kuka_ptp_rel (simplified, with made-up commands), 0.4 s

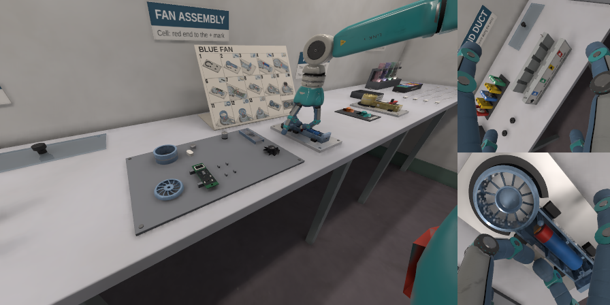R joints 32 85 -45 89 -93 73 19, 402 -557 31, 0 -1 -100, -99 13 0, 4, tips 0 -9 110, 79 0 120, 0 8 111, -79 0 120. L joints 11 65 62 144 -70 105 -65, 268 372 369, 69 -37 -62, -46 -89 1, 126, tips 0 73 123, 73 0 123, 0 -73 123, -73 0 123. Torso joints 437. Base. Head -38 32. Camera 147 -55 246, 67 -53 -52, -62 -79 0

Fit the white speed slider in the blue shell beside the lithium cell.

R: PTP_REL {A1 -0.38, A2 0.03, A3 0.04, A4 0.13, A5 -0.12, A6 -0.65, A7 0.03}
R: GRIP(0.0)
